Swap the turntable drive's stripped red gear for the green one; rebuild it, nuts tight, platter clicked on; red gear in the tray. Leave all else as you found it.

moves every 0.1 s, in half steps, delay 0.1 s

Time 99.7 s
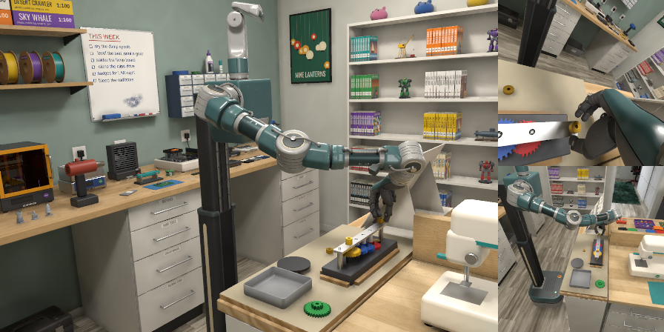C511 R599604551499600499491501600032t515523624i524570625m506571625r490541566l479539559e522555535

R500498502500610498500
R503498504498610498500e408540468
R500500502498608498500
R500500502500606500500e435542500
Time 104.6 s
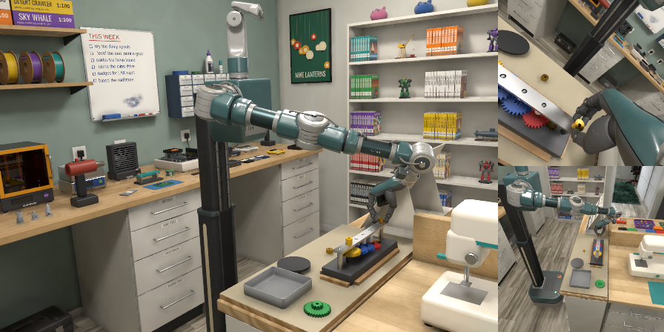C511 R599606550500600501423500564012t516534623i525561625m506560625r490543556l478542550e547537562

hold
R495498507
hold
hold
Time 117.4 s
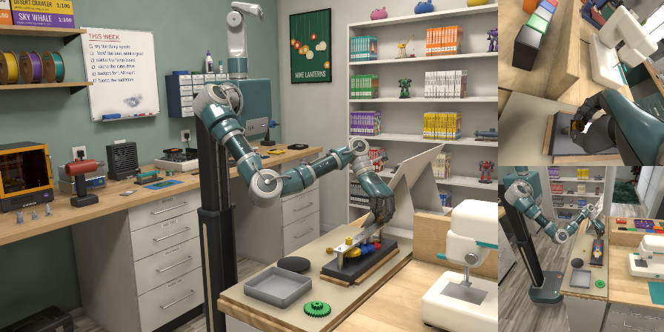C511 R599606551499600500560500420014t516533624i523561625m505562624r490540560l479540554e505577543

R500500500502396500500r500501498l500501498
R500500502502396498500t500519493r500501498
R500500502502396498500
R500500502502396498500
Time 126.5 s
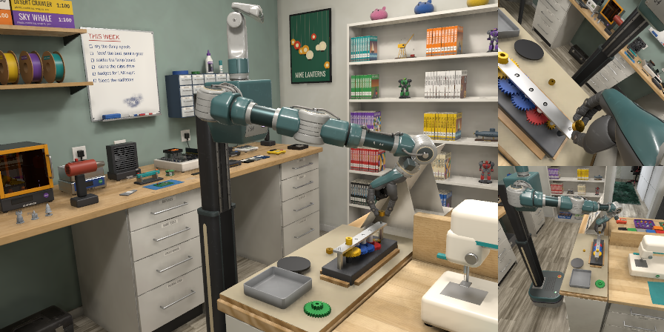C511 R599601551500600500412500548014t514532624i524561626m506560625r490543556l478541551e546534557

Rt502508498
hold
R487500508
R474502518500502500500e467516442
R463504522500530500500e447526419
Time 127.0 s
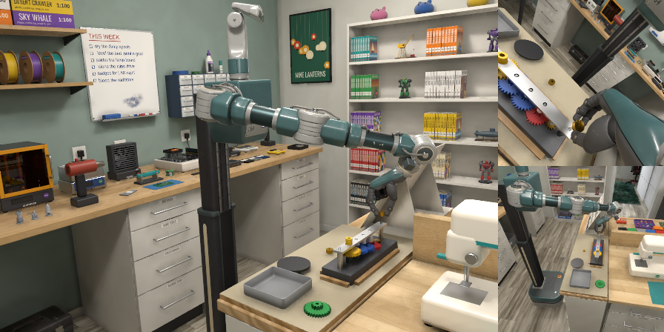C511 R598601552500600500412500548014t515532625i524561626m506560625r490543556l478541551e543536551

R461504524500568500500e429532408
R465506522500592500500t501510497i499493497e417534408
R473508518500602500500t501511496i498492497m500497499e410536417
R480512515500606500500t501512496e403534426
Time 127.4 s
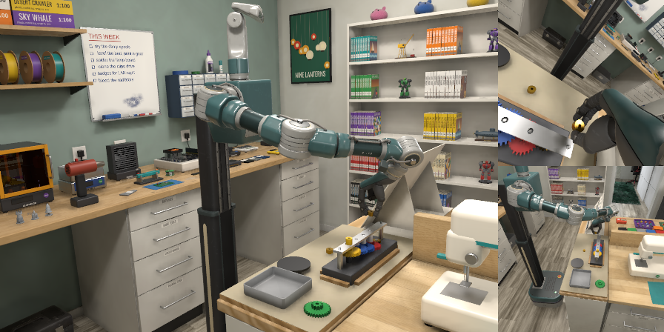C511 R591602556500600499447501585013t515532624i524561625m506560625r490543556l478541551e525543531

R484516515500606500500
R486518512500606500500
R486518512500604500500m501496499
R488518512500600498500e413510463
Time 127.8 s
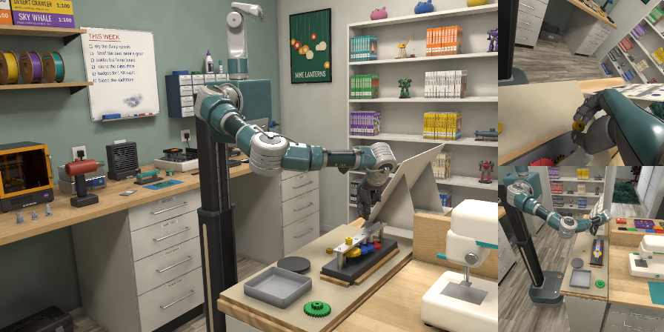C511 R587606558499600499521501598013t515533624i524561625m506560625r490543556l478541551e504549519

R488518512500596498500
R488518514500592500500e433526488
R488518514500590500500e437566514
R490518514500592498500e441598540
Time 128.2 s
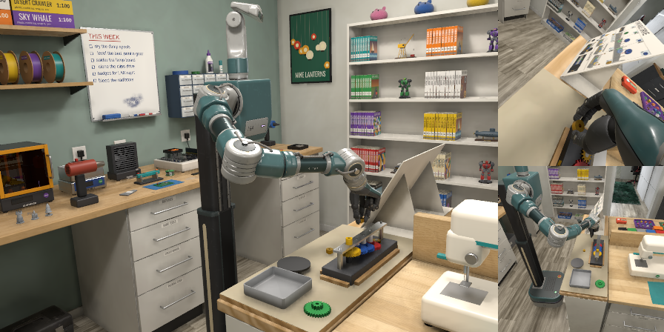C511 R585609560499600500578501562013t515533624i524561625m506560625r490543556l478541551e490555517

R488518512498596498500e453598552
R487520510498600500500e474584557
R489520510498602500500
R488522512498604500500
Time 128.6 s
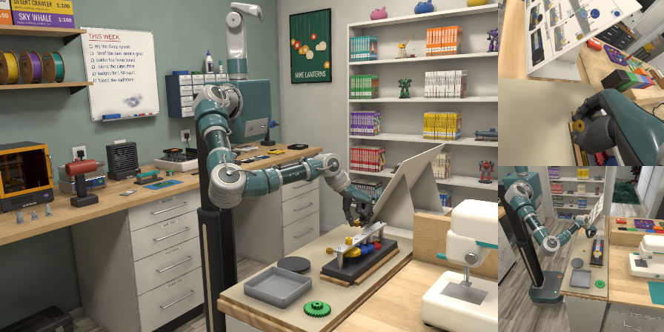C511 R582613562500600500600500496013t515533624i524561625m506560625r490543556l478541551e483573528

R482528517498598500500
R477536520498584502500
R477544520498552502500
R478548516
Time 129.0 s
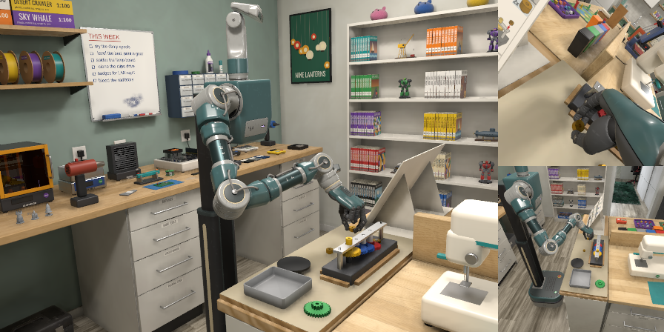C511 R578619565501600501577500436013t515533624i524561625m506560625r490543556l478541551e485586543

R485542510t501509498m500497499e489506506
R495528505t501505499i499495499m500498499
R500514502t500502500i500498500m500499500
Rt500500499i500501500m500501500
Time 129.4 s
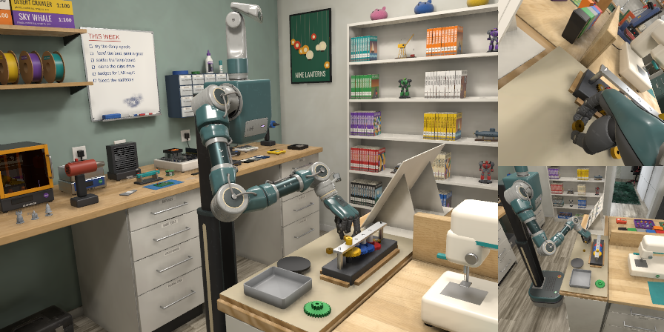C511 R576627566500600500575500434014t515532624i524561625m506560625r490543556l478541551e483587544

Rt500500499m500502500
Rt500499500i500502500m500502500
Rt500498500i500503500m500503500
Rt500494500i500506500m500507500r500499501l500499501
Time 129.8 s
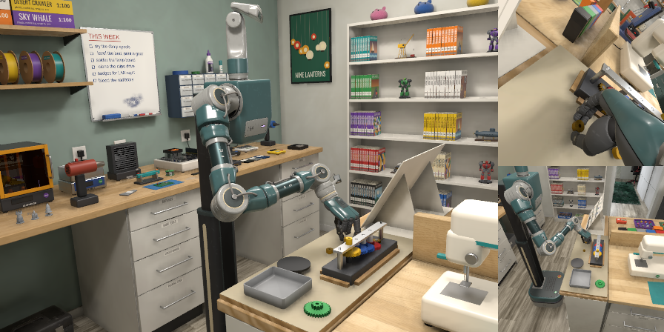C511 R576627566500600500575500434018t515530624i524563626m506563626r490543556l478541551e483587544

Rt500493500i500507500m500508500r500498504l501498503
Rt500495500r500499503l501498505
Rm500502500r500499507l500499503
Rl500500502
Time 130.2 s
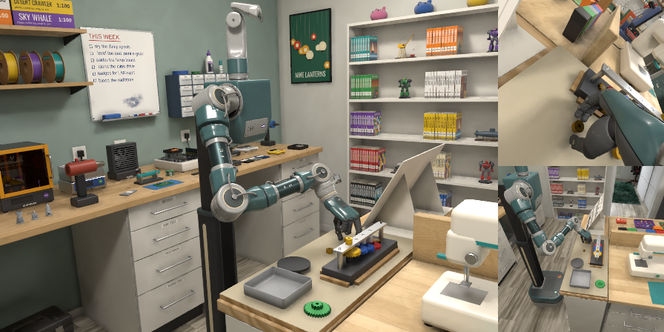C511 R576627566500600500575500434032t515524624i524570626m506571626r490541560l479539555e483587544

Rr500499505l500500502
Rr500500502
Rr500500502l501500502
Rl501500502
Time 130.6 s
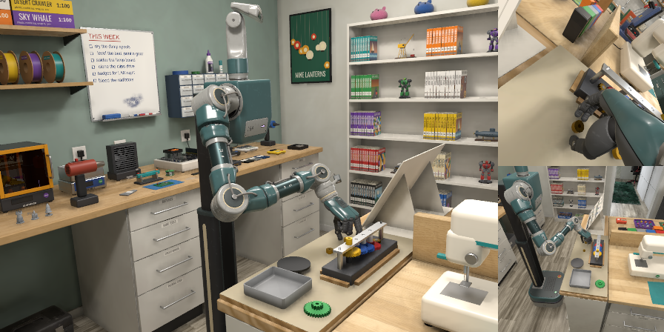C511 R576627566500600500575500434032t514523624i524570626m506570625r490540566l479539558e483587544

R500496502t500497501i500503500m500503500
R500484502t501494501i500506500m500506500l500500502
R500466500t501495500
R501444482
R502430459
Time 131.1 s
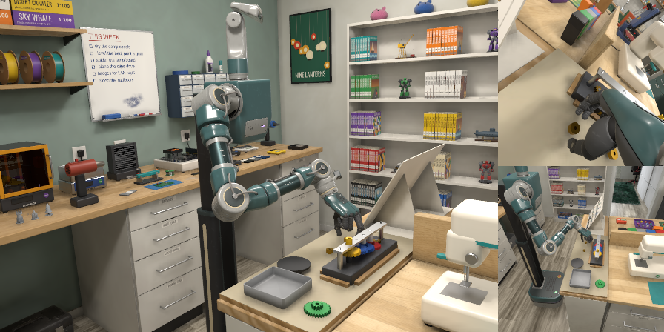C511 R576620564500600500575500434043t515518624i524576626m506576626r490540566l478539560e484585542

R501422441
R501426431e500462451
R503444417e492460451
R504466406e481462456
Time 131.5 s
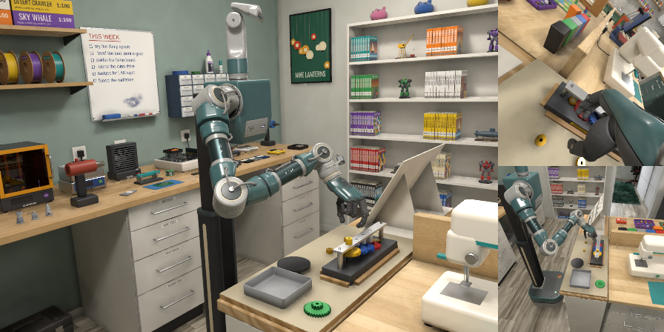C511 R577606549500600500575500434044t515518624i524576626m506576626r490540566l478539560e484578533

R503484404e476468463
R503494413e477474469
R502500433
R501500457
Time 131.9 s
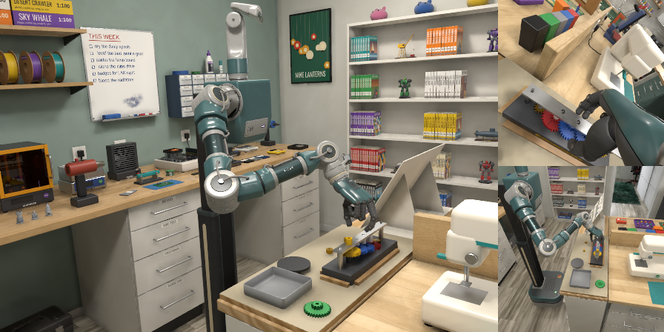C511 R577604530500600500575501434044t515518624i524576626m506576626r490540566l478539560e479572526

R501500482
hold
hold
hold
R503510508
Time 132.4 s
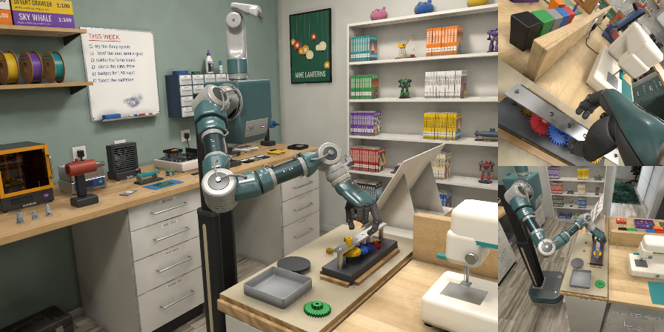C511 R578604527500600500575500434044t515518624i524576626m506576626r490540566l478539560e479572526

R506522511
R506526511
R503524508
R501512504
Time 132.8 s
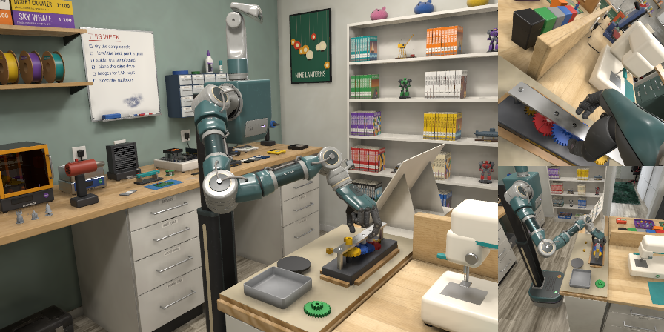C511 R579608529500600500575500434044t515518624i524576626m506576626r490540566l478539560e479574528

hold
hold
R498500502t500506500i500494500m500494500
Rt500512500i500488500m500488500
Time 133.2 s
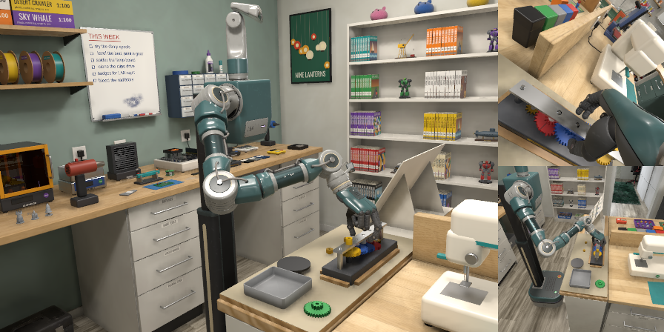C511 R579609529500600500575500434042t515519624i524575626m506575626r490540566l478539560e479574528

Rt500512500i500487500m500487500
R501500504t500503499i500498499m500498499l501500500
Rt500505498i499498498m500498498r500500498l501500498
Rt501512496i499495498m499496497r500500497
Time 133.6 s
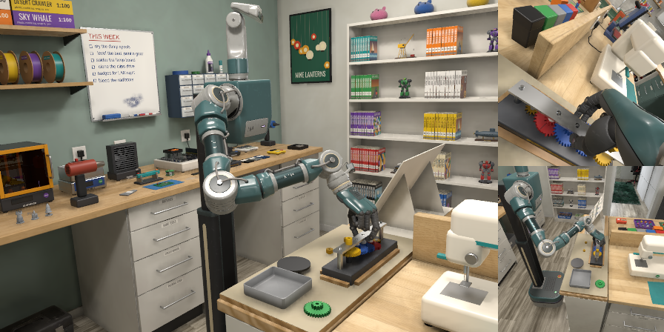C511 R579610529500600500575500434026t515527624i524568625m507568625r490540566l479539559e479574528

Rt501514496i499493498m499494497l501500497
Rt501512497r500500497
Rt501513497i499491498m500492498r500500497l501500497
Ri499492498r500500497
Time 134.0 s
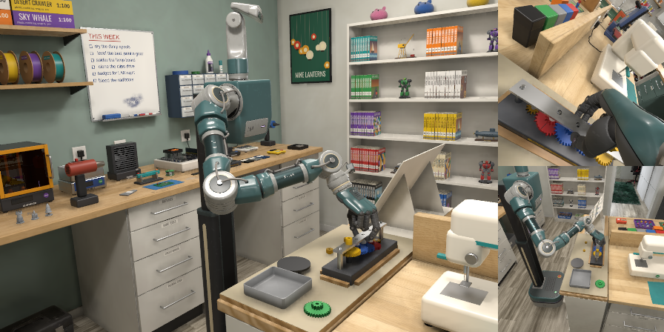C511 R579610529500600500575500434024t515529623i524567625m506567624r490540562l479539556e479574528

Rr500500497l500500498
Rr500500497l500500498
hold
R498496502r500501497l500501498
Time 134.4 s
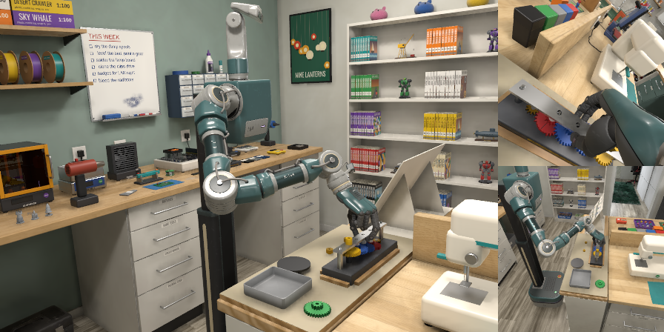C511 R579610529500600500575500434024t515529624i524567625m506567625r490540559l479539553e479574528

R498490502
R498484502
R500482502
R500480502r500501499l500501499
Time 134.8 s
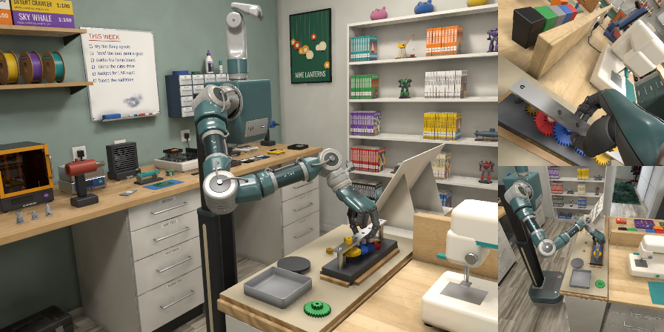C511 R579607529500600500575500434024t515529624i524567625m506567625r490541557l479540552e479573527

R500478502
R500474502
R501468504r499502499
R499472504
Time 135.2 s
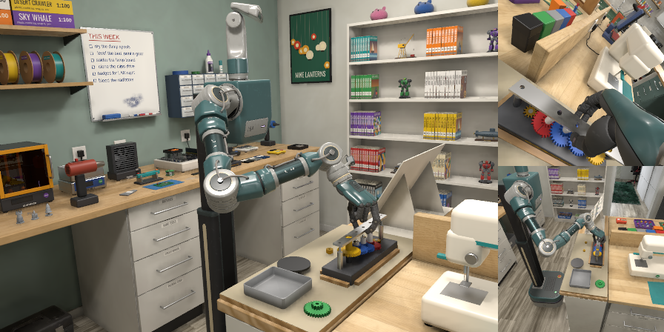C511 R579602529500600500575500434024t515529624i524567625m506567625r490542556l478541551e480572526

R499484504
hold
R500498502
hold
hold
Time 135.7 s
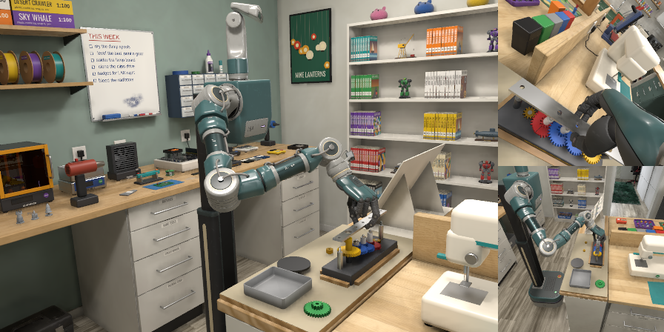C511 R579600529500600500575500434024t515529624i524567625m506567625r490543556l478541551e481572526

R493496517
R485498537
R479508558
R473522571e488518516
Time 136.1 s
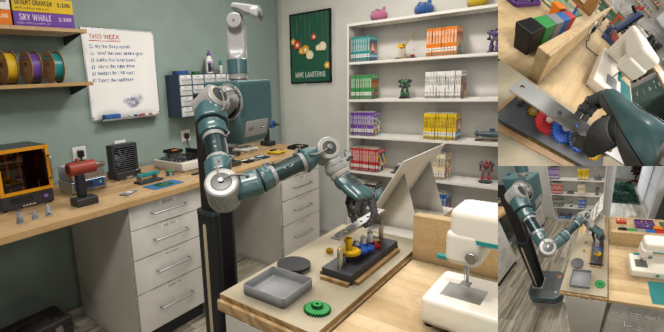C511 R577600533500600500575500434024t515529624i524567625m506567625r490543556l478541551e480573528

R473542571e483522521
R473558563498502500500e482528525
R475566561
R477564558500500500500
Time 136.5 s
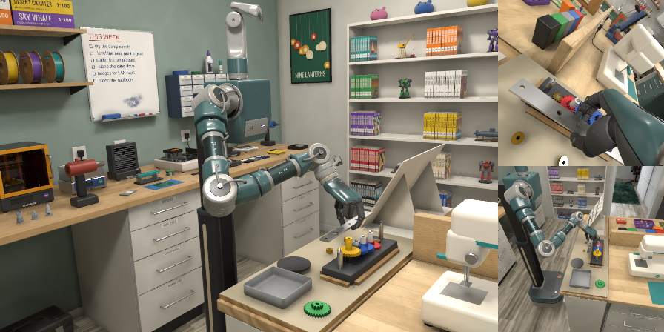C511 R571610547500600499574500433024t515529624i524567625m506567625r490543556l478541551e476579533

R483558547
R487552532
R493540517
R497526509t501511497i499495499m500495498
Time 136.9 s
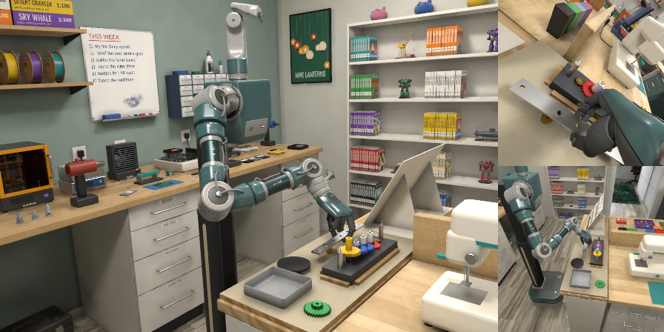C511 R568623556500600500575500433024t515529624i524567625m506567625r490543556l478541551e473584538

R500512502t500504499i500498499m500498499
R500504502t500499500i500501500m500501500
Rt500499500i500501500m500501500
Rt500498500i500502500m500502500
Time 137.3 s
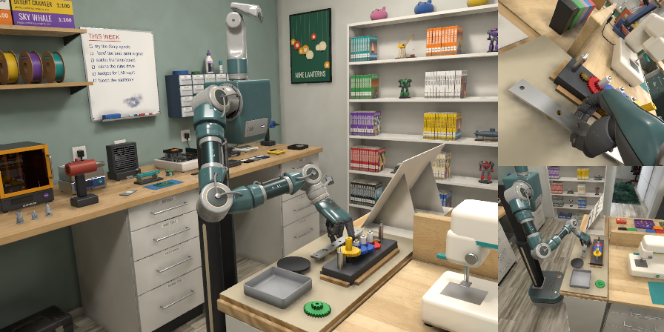C511 R568625556500600500575500433027t515526624i524569625m506569625r490543556l478541551e473584538

Rt500498500i500502500m500502500
Rt500494500i500506500m500506500r500499501l500499501
Rt500492500i500506500m500507500r500499502l501498503
Rr500498506l501498505
Rr500499504l501499503
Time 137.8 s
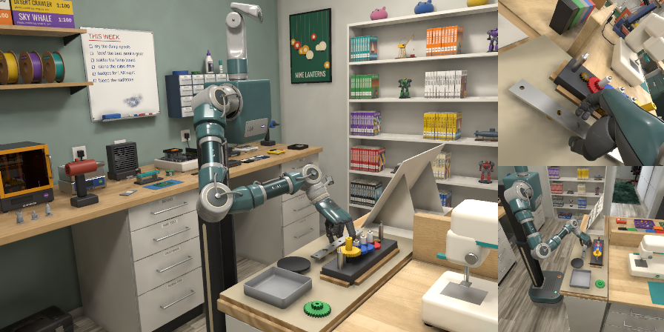C511 R568625556500600500575500433041t515519624i524575625m506576625r490542559l478539554e473584538

Rr500499507l500500502
Ri500501500l500500502
Rr500499503
Rr500500502
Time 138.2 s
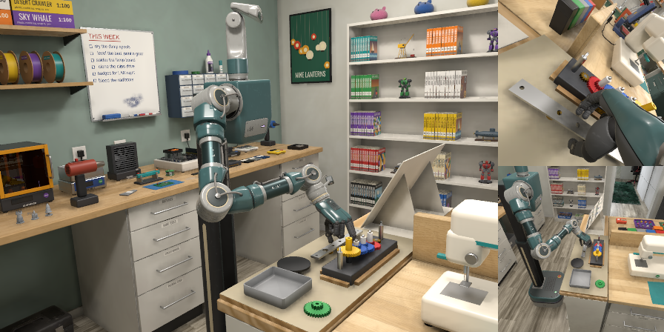C511 R568625556500600500575500433043t515518624i524576625m506576625r490540566l478539557e473584538

Rl501500502
R501496504
R500482502
R499464496t500502500i500498500m500497500l500500501
R498446474t500504500i500496500m500495500e502476471
R496434448m500495500
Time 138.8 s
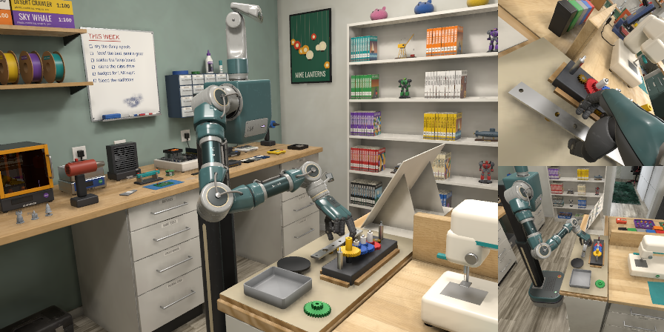C511 R568620555500600500575500433041t515519624i524575625m506575625r490540566l479539559e473582536

R494430426t500503500i500496500
R495432416i499500500r500500499
R496438410t501507499i499497500m500497499r500500498l501500499
R494448408t500499500i500501500m500499500r500499500l501500500
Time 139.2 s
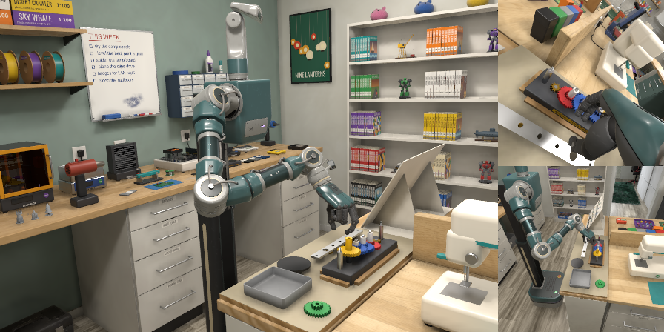C511 R567606538500600500575500433034t515522624i523572625m506571625r490540566l478539559e470573526

R493464406t500504500i500497500m500497500r500500499
R494478410t500498501i501500501m500501501r500500501l500500501e475460469
R495490430t500504500i500498500m500498500r500500499l500501500
R497496456t500498500i500501500m500502500r500500501l500500501
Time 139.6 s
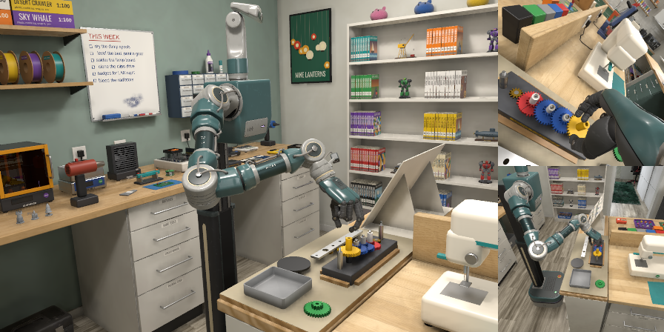C511 R565599518500600500575500433030t515525624i524570625m506569625r490540566l479539559e465565520

R499500482t500498500
R499500496i500501500
hold
hold
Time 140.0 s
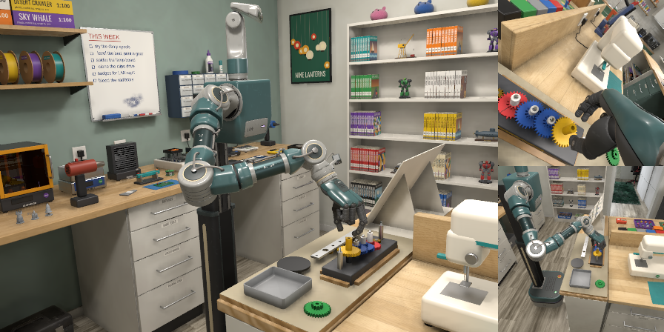C511 R565599514500600500575500433033t515523624i523571625m506571625r490540566l479539560e465564520

R499510504
R499524504
R501534504
R501538504
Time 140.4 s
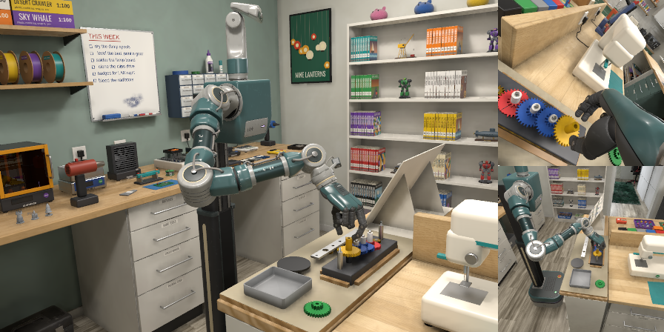C511 R565604514500600500575500433033t515523624i523571625m506571625r490540566l479539560e464566521

R498534502
R499524504
hold
R501502504
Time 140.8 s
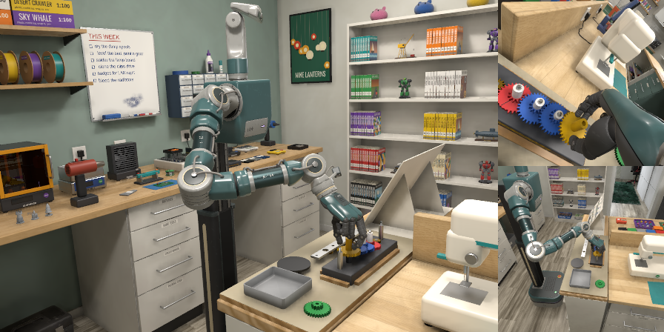C511 R565609514500600500575500433033t515523624i523571625m506571625r490540566l479539560e463568522

R500500502
Rt500505500i500495500m500495500
Rt500510500i500490500m500489500
Rt500511500i500489500m500489500
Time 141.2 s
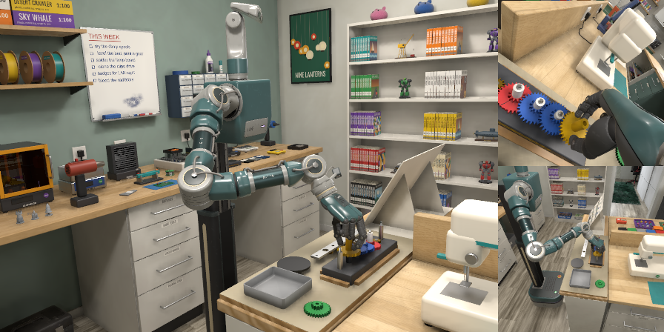C511 R565609514500600500575500433024t515527624i524566625m506566625r490540566l479539560e463568522

Rt500503499i500499499m500499499r500500499l500500499
Rt501506498i500498499m500498498r500500497l500500498
Rt501510496i499496498m500496497l501500497
Rt501512497i499494499m500494498r500500497
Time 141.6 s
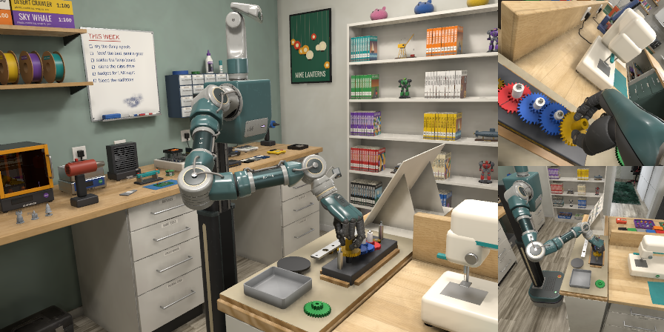C511 R565609514500600500575500433012t516535623i524561624m506562624r490540564l479539558e463568522

Rt501509498r500500497l501501497
Rt500508498r500500497
Rt500507498r500500497l500500498
Rt500505499i500497499m499496499r500500497l500500498
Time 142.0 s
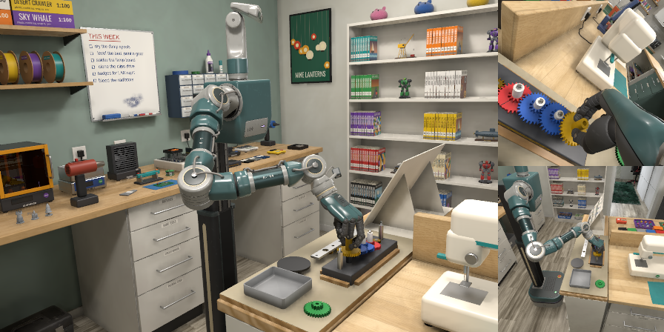C511 R565609514500600500575500433011t516535623i523561625m507561624r490540561l479540555e463568522

R500494502l500500498
R498486502r500501497l500501498
R498476502t500507498m500496499l500501498
R498466502
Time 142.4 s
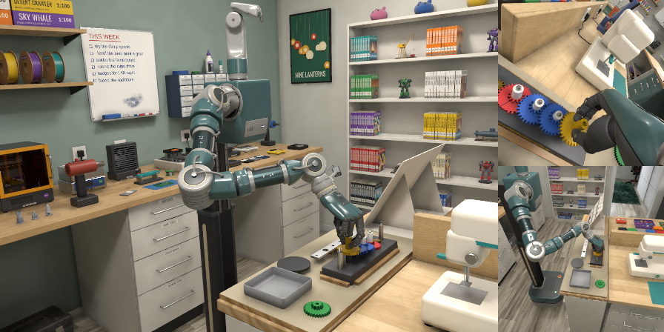C511 R565607514500600500575500434011t516535624i524561625m506561625r490541558l478541552e464567522

R498462502
R501464504i499496499m500495498r500501499l500501499
R501476504
R501488504
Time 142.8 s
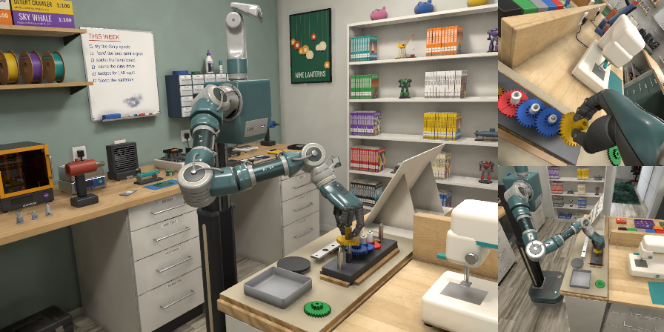C511 R565600514500600499575500433011t516535624i524560625m506561625r490541556l478542551e464565520

Rr499502499
hold
hold
R493492491
R486486478
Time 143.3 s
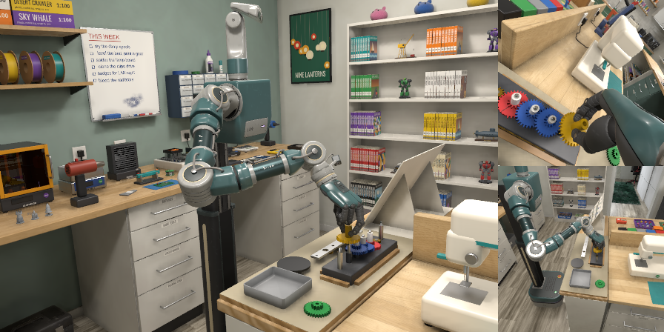C511 R565599513500600500575500433011t516535624i523560625m506561625r490543556l478542551e464565520

R475488459
R465494443
R456502428e449462486
R454514424
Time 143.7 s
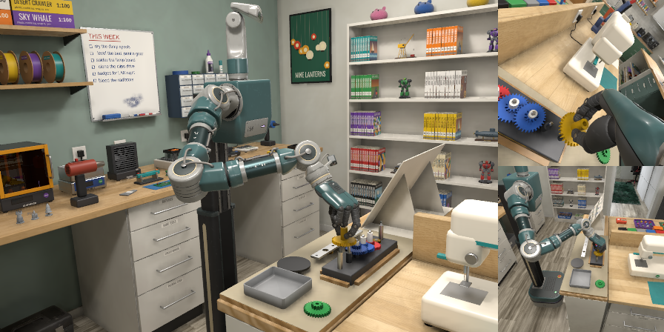C511 R558598501500600500575500433011t516535624i523560625m506561625r490543556l478542551e456559517

R460542437
R471566454
R478578465t500510497m500494498
R482578473500502500500t500511497i499495499
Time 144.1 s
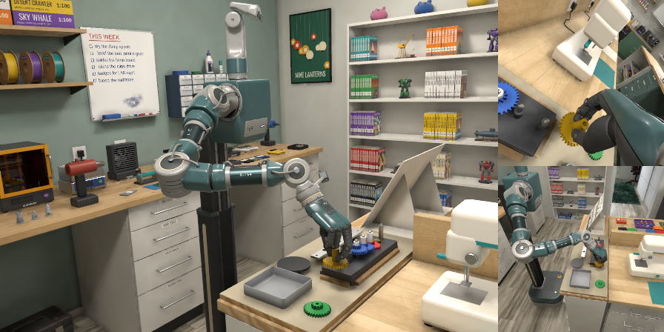C511 R551611489500600500575500434011t516535624i523560625m506561625r490543556l478542551e450558518

R488564486t500509497i499496499
R493548495t500510496i499495498
R498532500t500508498i500496499
R498520502t500505499i500498500m500496499
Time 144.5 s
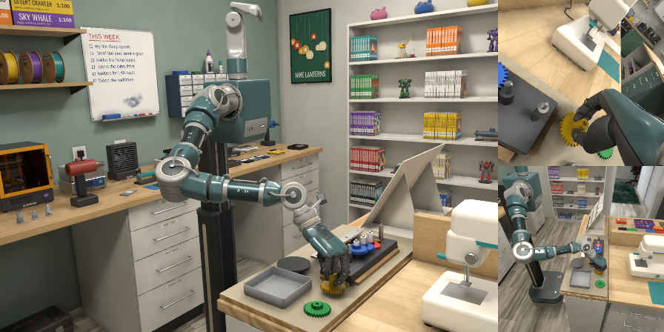C511 R549622487500600500574500433010t515535623i523560625m506561625r490543556l478542551e450561521

R500508502t500502500i500499500m500499500
R500502502t500500499i499501500m500501500
Rt500499500i500502500m500502500
Rt500499500i500503500m500502500
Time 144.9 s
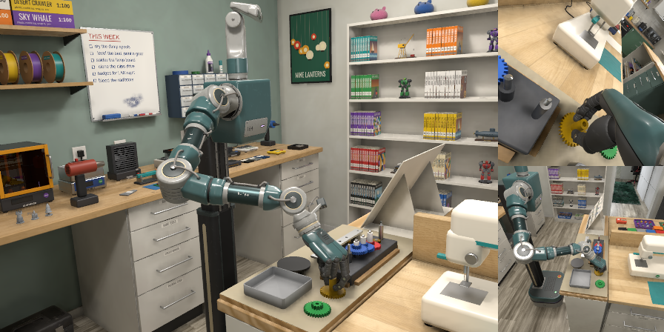C511 R549624487500600500574500433014t515533624i523561625m506562625r490543556l478542551e450562521

Rt500498500i500503500m500503500
Rt500495500i500506500m500506500r500499501l500499501
Rt500492500i500507500m500507500r500499502l500500503
Rt500493500r500498506l501498505
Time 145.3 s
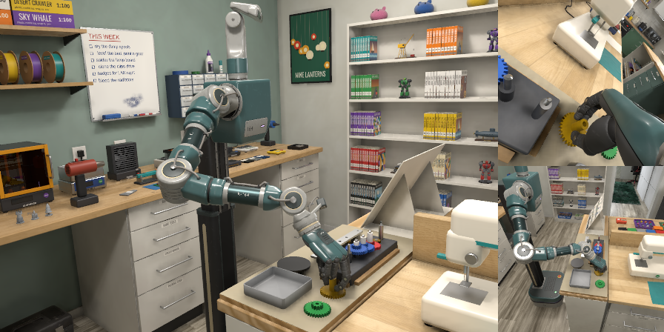C511 R549624487500600500574500433024t515528624i524567625m506568626r490542557l478541552e450562521

Rt500495500r500499504l501499503
Rr500499506l501498505
Rr500499505
hold
